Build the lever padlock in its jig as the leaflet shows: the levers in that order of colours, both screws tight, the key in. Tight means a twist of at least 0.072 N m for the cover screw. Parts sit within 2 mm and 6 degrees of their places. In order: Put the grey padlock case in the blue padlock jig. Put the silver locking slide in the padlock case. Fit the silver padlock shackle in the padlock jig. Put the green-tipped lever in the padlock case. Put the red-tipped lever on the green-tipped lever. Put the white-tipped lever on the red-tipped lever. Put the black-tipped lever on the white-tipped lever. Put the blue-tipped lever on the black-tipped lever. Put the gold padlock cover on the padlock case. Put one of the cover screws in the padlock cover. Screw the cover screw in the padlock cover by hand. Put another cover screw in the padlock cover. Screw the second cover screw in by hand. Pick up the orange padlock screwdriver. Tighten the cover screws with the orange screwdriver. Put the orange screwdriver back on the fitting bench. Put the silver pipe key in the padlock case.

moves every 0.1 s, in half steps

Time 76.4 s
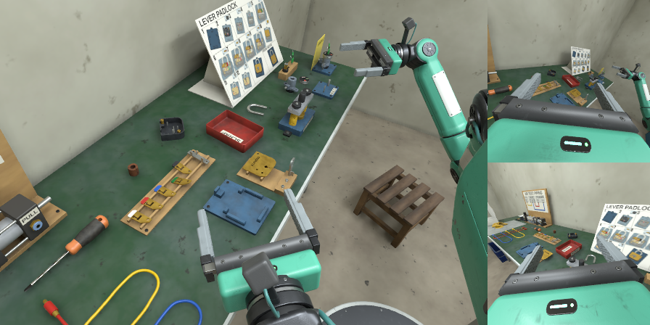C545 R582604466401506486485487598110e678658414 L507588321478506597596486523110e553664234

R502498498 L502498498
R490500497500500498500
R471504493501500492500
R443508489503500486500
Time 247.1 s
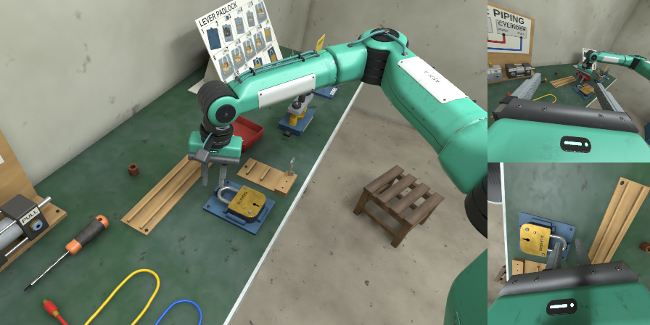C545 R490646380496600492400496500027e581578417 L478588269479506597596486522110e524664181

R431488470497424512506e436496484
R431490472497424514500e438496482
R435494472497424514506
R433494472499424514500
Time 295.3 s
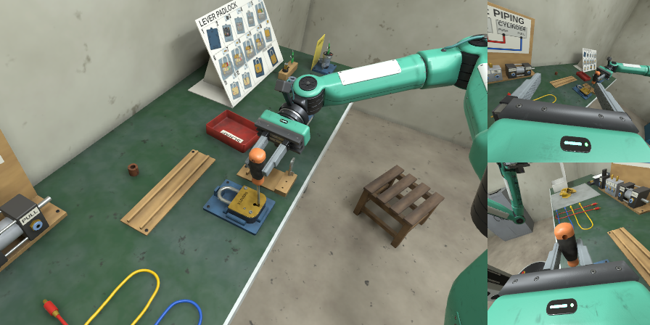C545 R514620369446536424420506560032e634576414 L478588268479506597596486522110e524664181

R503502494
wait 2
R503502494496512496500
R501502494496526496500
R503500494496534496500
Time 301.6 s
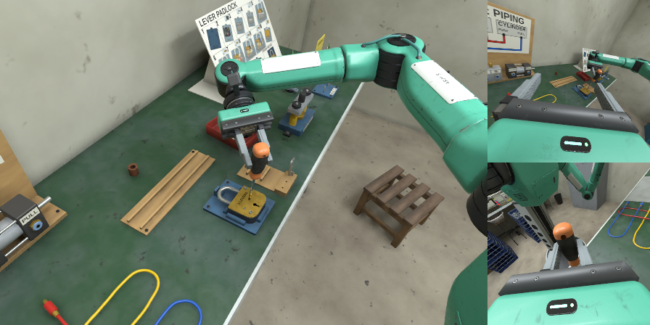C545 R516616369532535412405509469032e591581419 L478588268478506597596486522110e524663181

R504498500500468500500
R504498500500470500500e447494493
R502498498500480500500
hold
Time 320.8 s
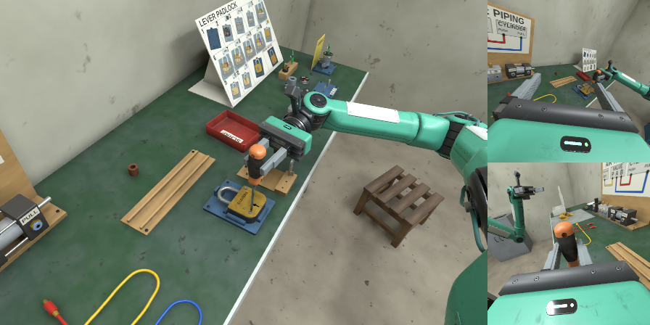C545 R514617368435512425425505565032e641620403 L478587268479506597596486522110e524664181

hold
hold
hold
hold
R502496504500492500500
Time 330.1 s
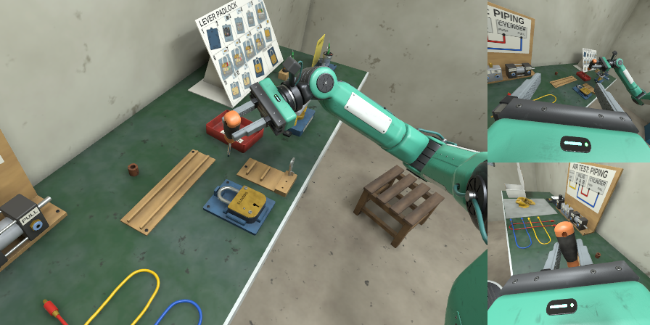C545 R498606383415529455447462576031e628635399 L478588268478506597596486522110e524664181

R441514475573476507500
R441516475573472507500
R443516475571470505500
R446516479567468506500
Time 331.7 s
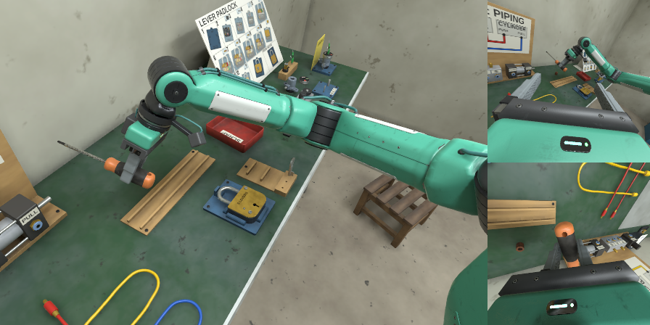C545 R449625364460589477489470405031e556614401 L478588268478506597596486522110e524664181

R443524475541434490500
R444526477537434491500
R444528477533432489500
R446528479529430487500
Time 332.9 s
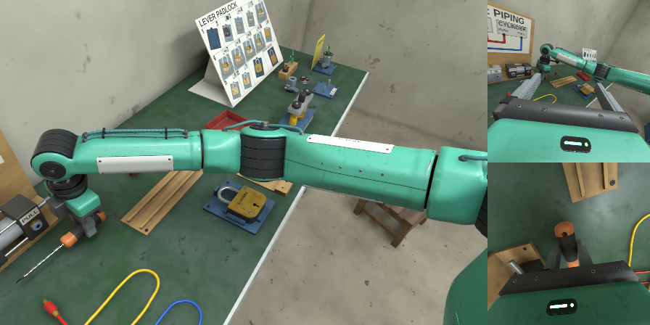C545 R424660354497600496581500441031e519606367 L478588268479506597596486522110e524664181

R504526500
R502512498
hold
hold
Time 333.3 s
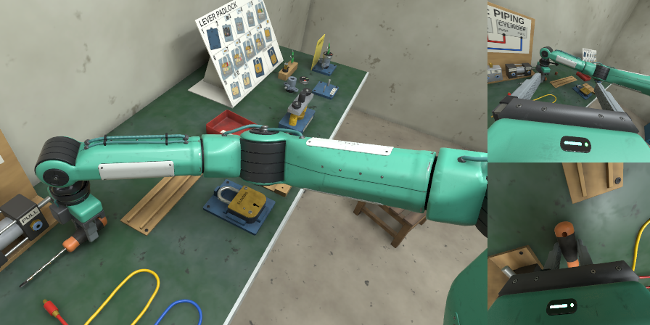C545 R424663354496600496581501441031e519608367 L478588268479506597596486522110e524664181

R504496500
hold
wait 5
R504500500
R504504500
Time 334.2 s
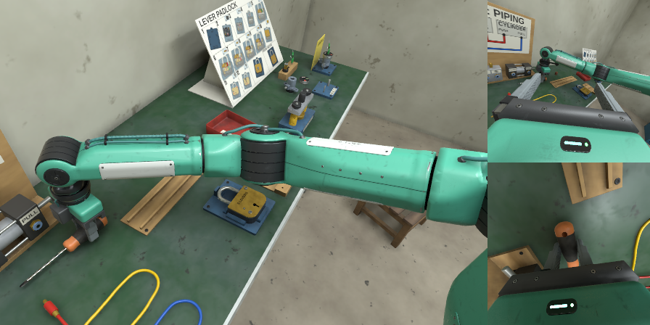C545 R424663354496600496581501441031e519608367 L478588268479506597596486522110e524664181

R502508500
R502508500
R502508500
R504508500
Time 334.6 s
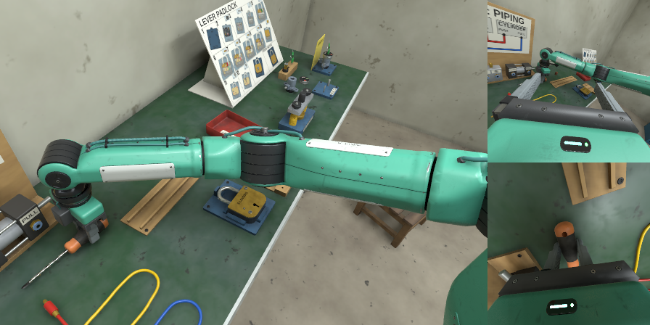C545 R424665354496600496581501441031e519609366 L478588268479506597596486522110e524664181

R504506500
R502498500
hold
hold
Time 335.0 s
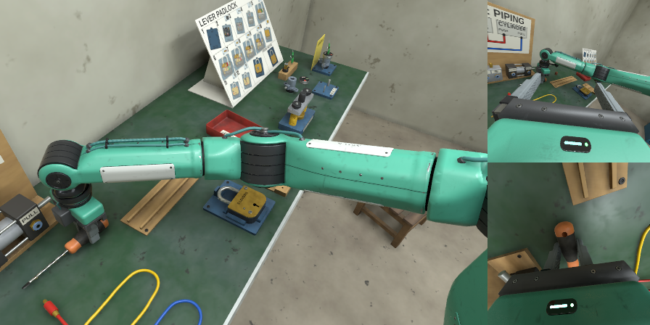C545 R424665354496600496581501441031e519609366 L478588268479506597596486522110e524664181

hold
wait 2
R504498498500500500520
hold
hold
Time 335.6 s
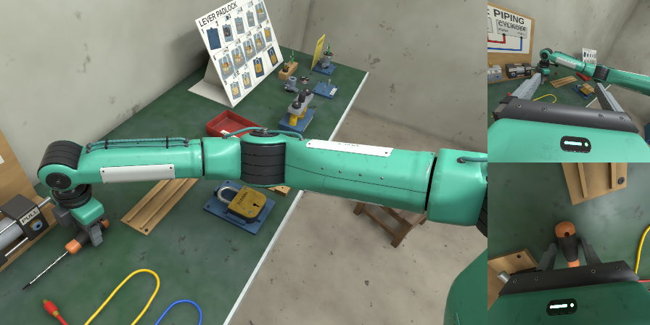C545 R424665354497600496581500441051e519609366 L478588268479506597596486522110e524664181

hold
hold
hold
R502476500
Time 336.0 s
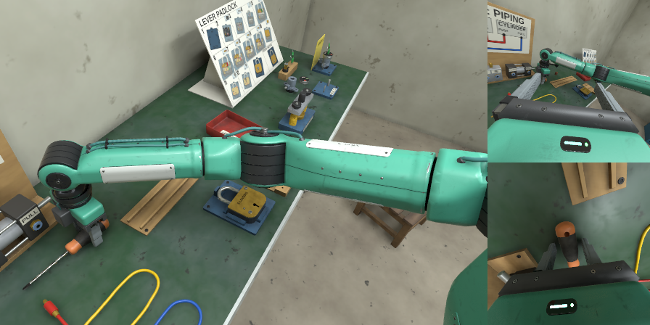C545 R424665354497600496581500441051e519609366 L478588268479506597596486522110e524664181

R504450502500498500500
R519424506502492502500
R537414513502486504500
R565430526504476504500
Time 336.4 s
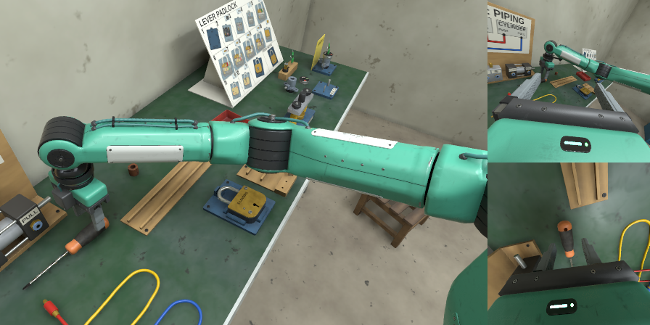C545 R429650356495600497585503447051e522606373 L478588268479506597596486522110e524664181

R590456538507464505500
R605476545507458505500
R609480546507458505497e595504590
R607482544509458505500e596494582
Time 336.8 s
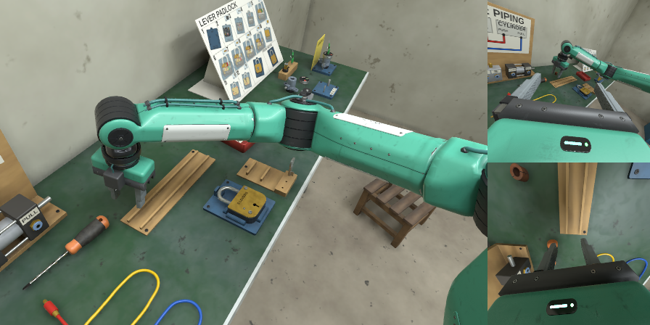C545 R450644366490599501596510474048e540607392 L478588268479506597596486522110e524664181

R606482542509456505497
R606484542508456503500
R607486544510458503500
R607488544510458503500
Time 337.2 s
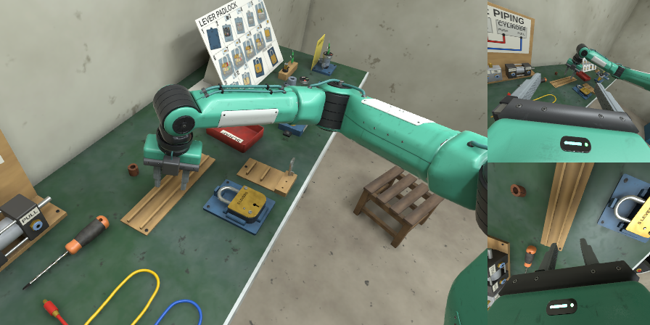C545 R471641375485599505599515505045e561605407 L478588268479506597596486522110e524663181

R607490544510458503496
R609490544512458503500
R606492542512458503500
R609494544512456501500
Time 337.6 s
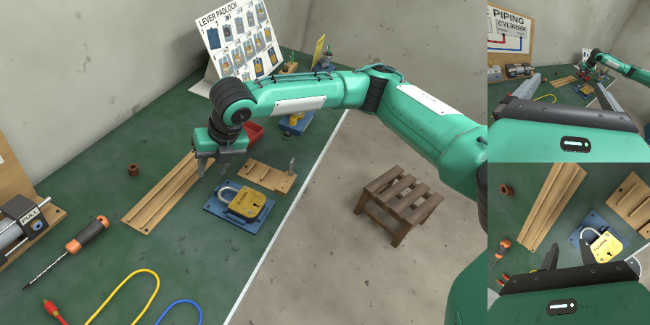C545 R493640385480598508592516536041e586598417 L478588268479506597596486522110e524663181

R606494542512458501500
R606496542514458501500
R607498544514458503497
R607500544514460501500
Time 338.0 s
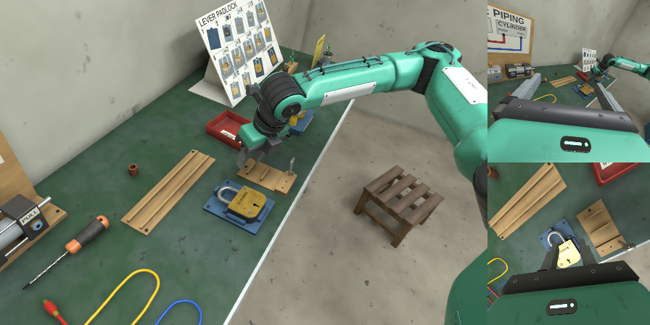C545 R515640395475596512576512564038e613584419 L478588268479506597596486522110e524663181

R606500542516460501500
R604504541516460501500e611410464
R600504541516462501500e604416456
R583502532512468499500e581434458
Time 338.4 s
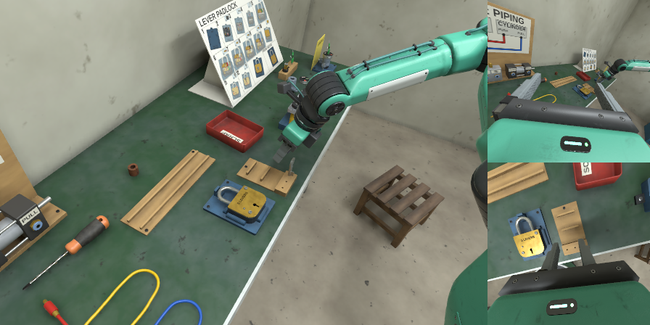C545 R536641404471594516555503583038e638565412 L478587268479506597596486522110e524664181

R558500523508478499500e553454469
R535504513506486499500
R517504506
R508502501
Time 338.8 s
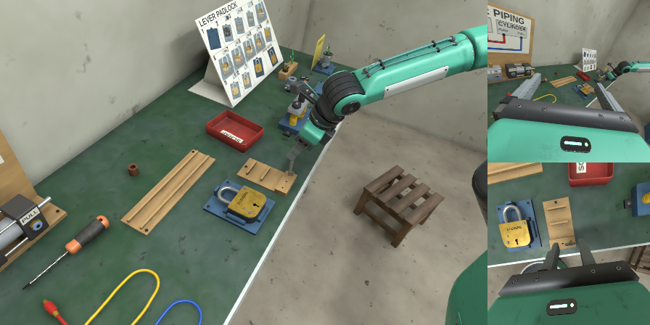C545 R542642407470594516548500588038e646557407 L478588268479506597596486522110e524663181

hold
hold
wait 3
R500498498
R500498496
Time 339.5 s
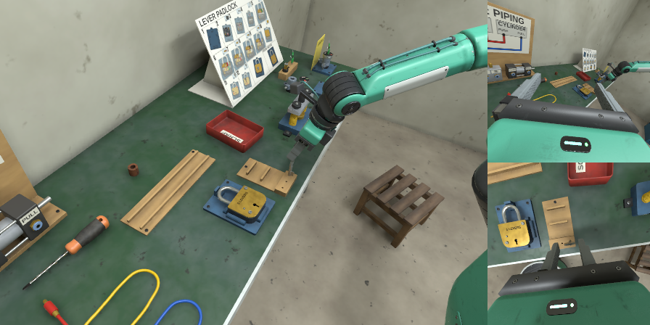C545 R542642407470594516548500588038e646557407 L478588268479506597596486522110e524664181

hold
hold
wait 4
R500510500
R500524500500498500500
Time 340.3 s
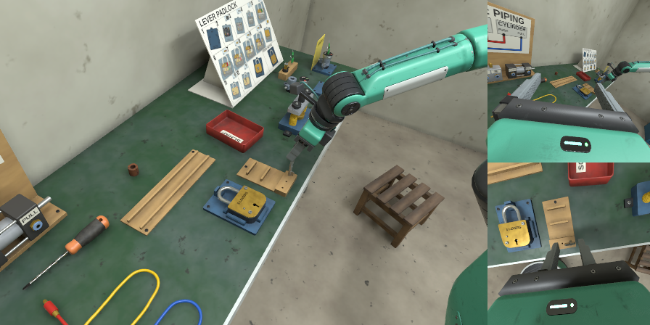C545 R542643407470594516548500588038e645558407 L478588268479506597596486522110e524663181

R500530498
R502528498
R502526498
R502524498
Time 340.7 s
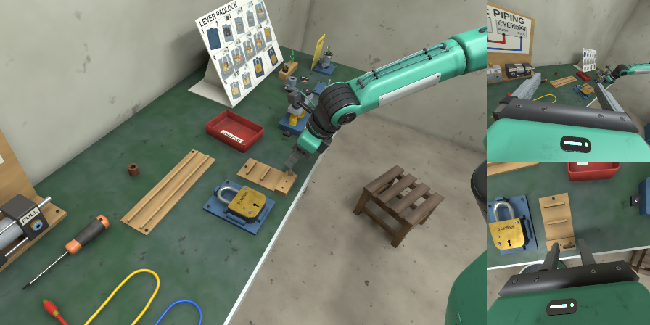C545 R542649407470594516547500588038e643559409 L478588268479506597596486522110e524663181

R502516498
R502508498
R502502498
hold
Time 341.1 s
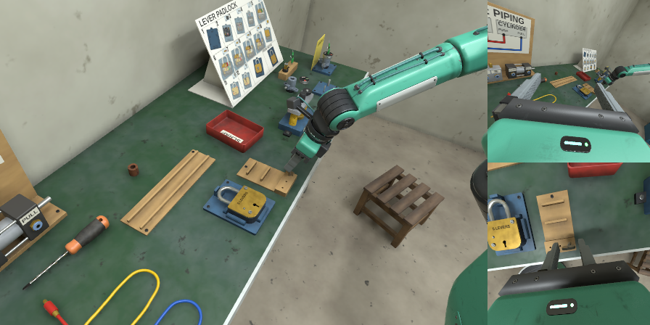C545 R542652407470594516547500588038e642560410 L478588268479506597596486522110e524664181

hold
R500498498502500500461
hold
R502498498500500500500
R502498498
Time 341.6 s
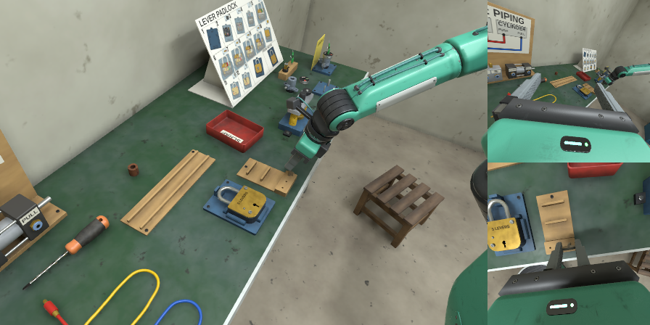C545 R542652407470594516547500588025e642560410 L478588268479506597596486522110e524664181

hold
hold
R502478498
R499456494
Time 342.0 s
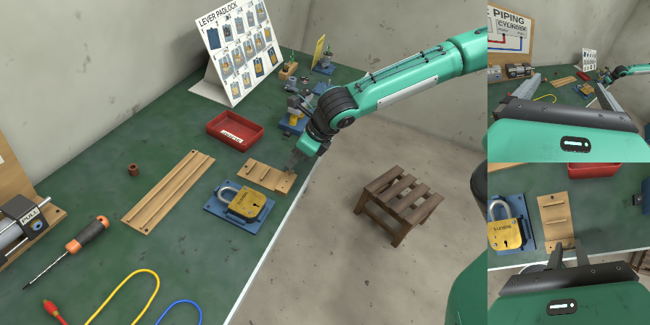C545 R542650407470594516548500588025e642559409 L478588269479506597596486522110e524664181

R488434483
R475428466
R455446444e470542523
R437472424
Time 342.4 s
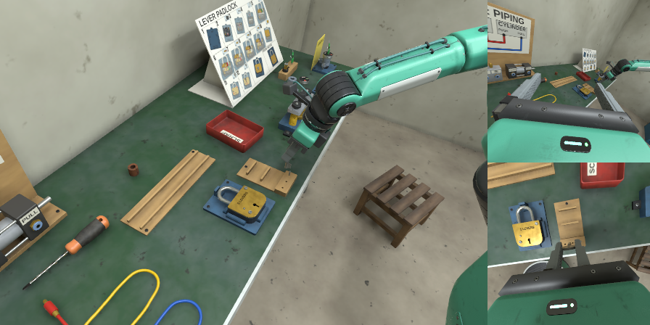C545 R535638398470594516547500588025e641561410 L478587268478506597596486522110e524663181

R428490414
R430500416
R434510418
R441518423
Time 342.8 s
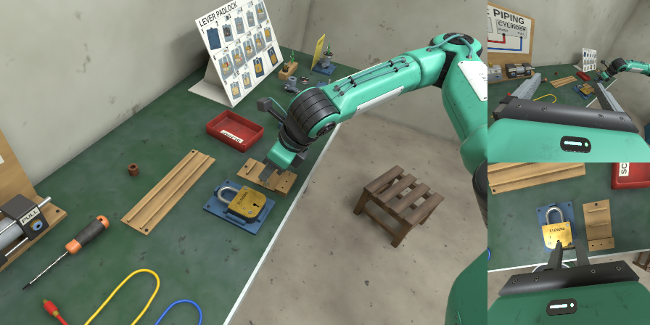C545 R521639381470594516548500588025e621578418 L478588268479506597596486522110e524663181

R461530447
R484534475
R497528492
R502516496
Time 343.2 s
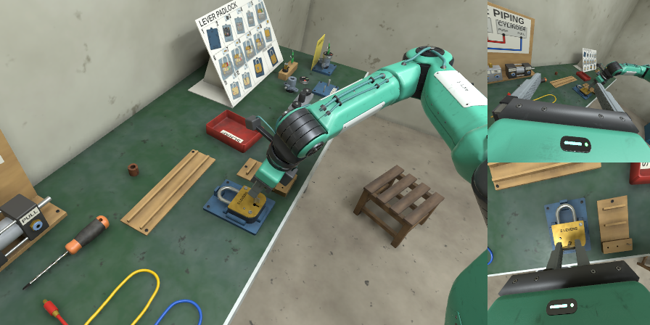C545 R517645376470594516548500588025e611587419 L478588268479506597596486522110e524663181

R502508498
hold
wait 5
R502498498
R502502500
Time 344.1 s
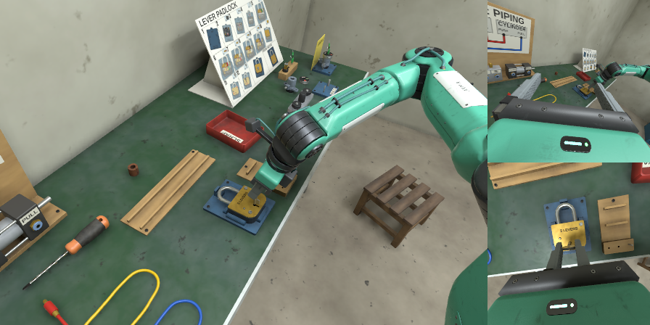C545 R517646376470594516548500588025e611587419 L478588268479506597596486522110e524663181

R502504500
R502502498
R502500498
R502502498
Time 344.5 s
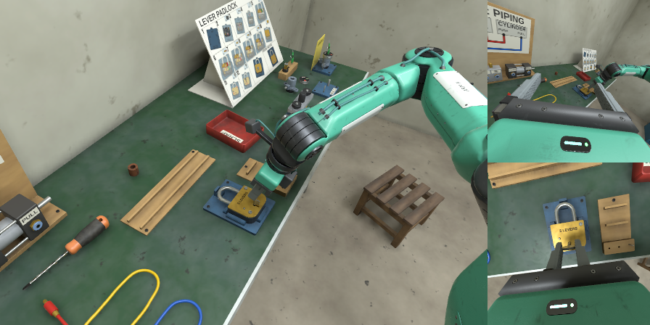C545 R517647377470594516548500588025e611587419 L478588268479506597596486522110e524663181

R502504498
R502506498
R502498498
hold
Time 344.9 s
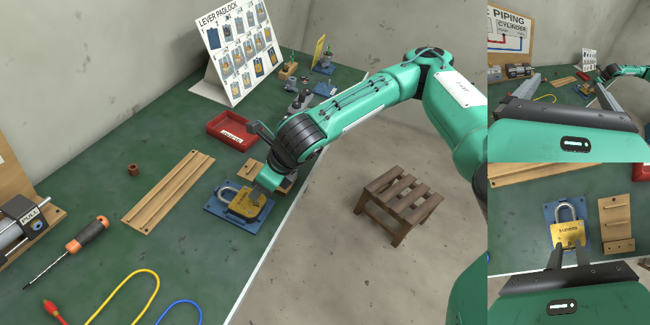C545 R517648377470594516548500588025e611587419 L478588268479506597596486522110e524663181

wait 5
R500498498
hold
R500498496
R502498496
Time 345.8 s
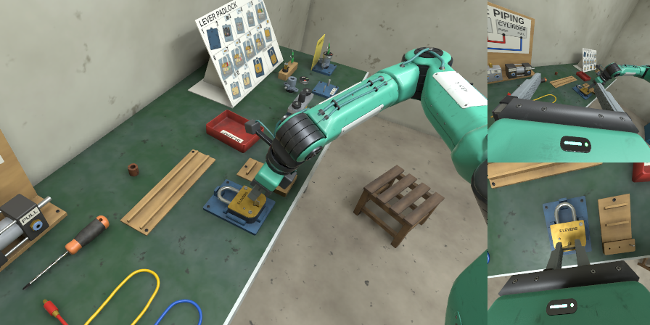C545 R517648377470594516548500588025e611587419 L478588268479506597596486522110e524663181

hold
R504498498
hold
R502498500
hold
